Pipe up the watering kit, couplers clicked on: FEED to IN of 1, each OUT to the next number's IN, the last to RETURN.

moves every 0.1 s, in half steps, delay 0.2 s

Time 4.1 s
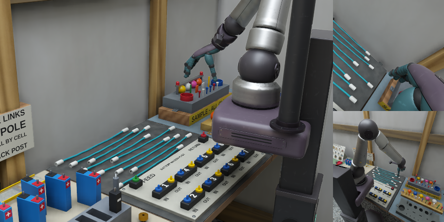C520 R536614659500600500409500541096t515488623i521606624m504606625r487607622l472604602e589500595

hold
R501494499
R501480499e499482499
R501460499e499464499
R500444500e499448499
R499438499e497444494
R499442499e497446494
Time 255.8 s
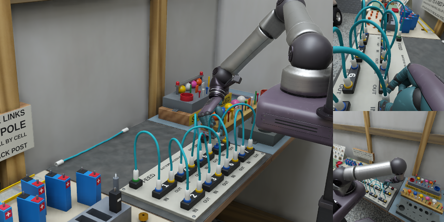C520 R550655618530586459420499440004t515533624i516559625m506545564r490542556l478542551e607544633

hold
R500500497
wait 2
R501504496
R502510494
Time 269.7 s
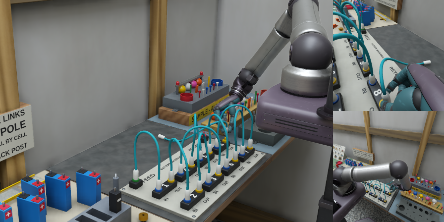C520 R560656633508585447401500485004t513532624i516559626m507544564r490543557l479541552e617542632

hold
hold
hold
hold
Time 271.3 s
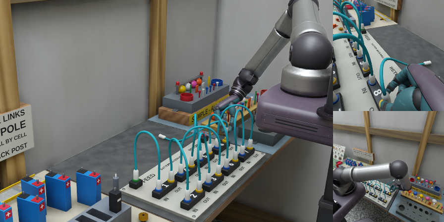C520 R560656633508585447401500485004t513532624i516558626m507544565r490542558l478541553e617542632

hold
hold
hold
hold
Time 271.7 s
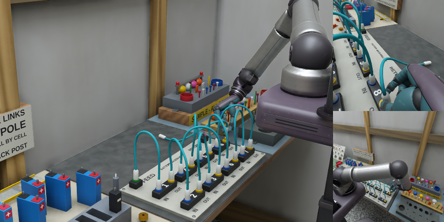C520 R560656633508585447401500485004t513532624i516558626m507544565r490542558l478541553e617542632

hold
hold
hold
hold
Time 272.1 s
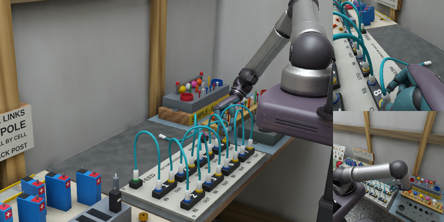C520 R560656633508585447401500485004t513532624i516558626m507544565r490542558l478541553e617542632

hold
hold
hold
R500504490
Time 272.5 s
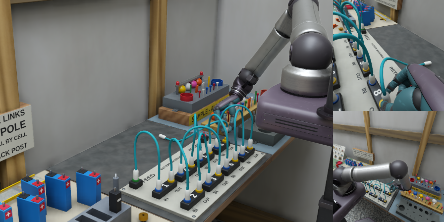C520 R560656633508585447401500485004t513532624i516558626m507544565r490542558l478541553e617542632

R500510483497500500500
R500518483
R501518488502500501500
R502512494515502504500
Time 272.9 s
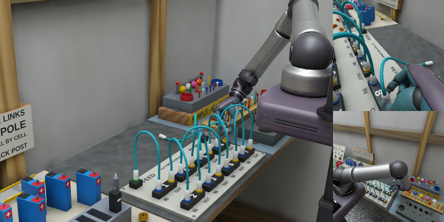C520 R560657632508584447401500485004t513532624i516558626m507544565r490542558l478541553e617543632

R502504494531502508500
R504498495543502510500
R504496495547502510500
R502498497547502510500
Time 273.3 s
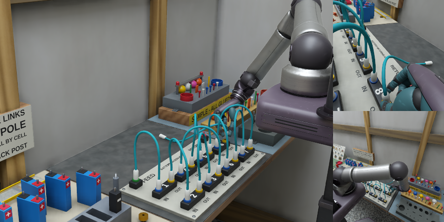C520 R560660631504591459401498486004t513532624i516558626m507544565r490542558l478541553e622541630

R502498497548502513500t500509498i502491497r500501499
R502498497548500513500t500510497i502489496m500501499l500500499
R502500497544500511500t500512497i502488496m500501498r500501498
R501500498531500508500t503514496i502487495
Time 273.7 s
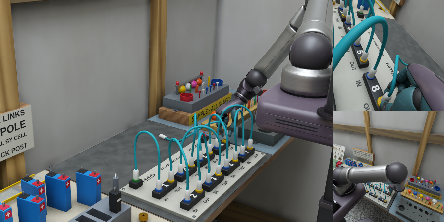C520 R560660632497599485401495486004t513532624i516557626m507544565r490542558l478541552e633538626

R500500500516502505500t503515496i502486495l501501499
Rt503516495i502485494m500500499
hold
hold
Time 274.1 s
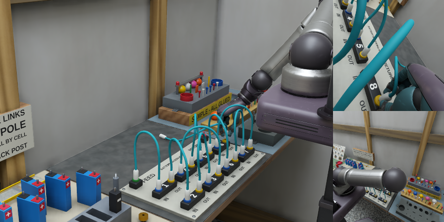C520 R560660632494600499401494485004t515532624i517557625m507545563r490543556l478542551e640540623

hold
hold
hold
hold
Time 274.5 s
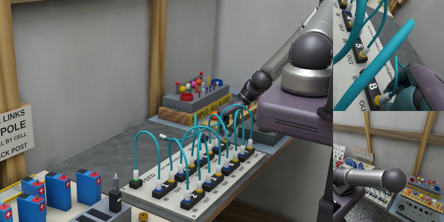C520 R560660632494600499401494485004t516532624i516557625m507545563r490543556l478542551e640540623

R500502500t502525491i504476490m500500501l500499501
R500506500t504536483i507466481
R500514500t504538481i507464479
R500522500t504538481l500500499
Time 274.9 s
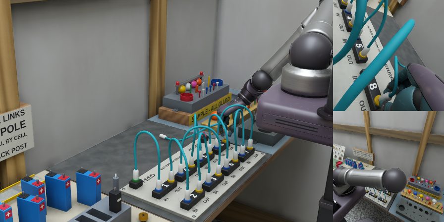C520 R560660632494600499401494485003t516533624i516557625m507545563r490543556l478542551e640540623

R500528500m500500499
R500530500i507463478
R499526502
hold
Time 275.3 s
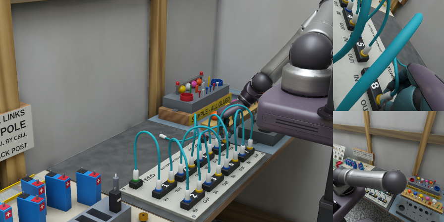C520 R560662631494600499401494485002t515534624i516557625m507545563r490543556l478541551e640542623

hold
hold
hold
hold
